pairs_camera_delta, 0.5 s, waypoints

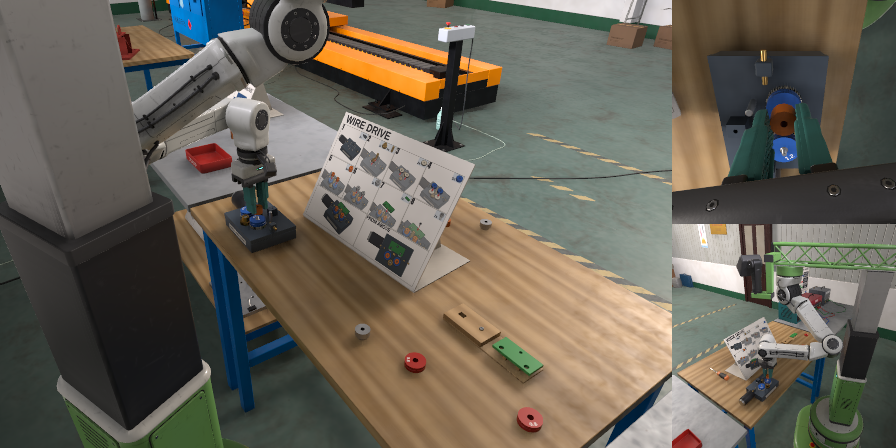R -192 -46 1211, -1 85 52, -72 36 -60, 23. Base. Camera 695, 0 -85 -52

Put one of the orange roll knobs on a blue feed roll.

position x=-3 y=+10 z=+10 rotation rx=-0.1 ry=-0.4 rz=-0.3 grip=-23 | base forward=+0 left=+0 turn_left=+0.0
